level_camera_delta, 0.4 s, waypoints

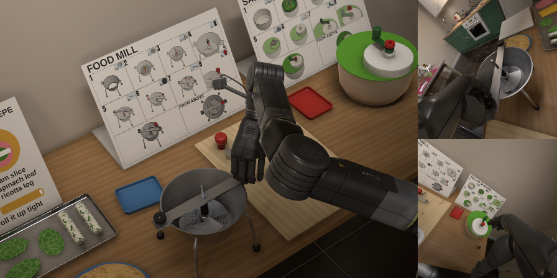R 458 908 1307, 0 100 0, -41 0 91, 96, tips 15 -12 123, 21 106 124, 4 106 125, -13 107 122, -28 104 102. L 11 1167 1090, 0 100 0, 37 0 93, 24, tips 15 -27 124, 21 -66 125, 4 -65 125, -12 -66 121, -28 -68 109. Base. Camera 1350, -4 70 72, 100 6 0

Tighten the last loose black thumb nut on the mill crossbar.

R500500499500500500500 L499500499500498500497t500501500i499500500m500506500r500506500l501508500 B500500500
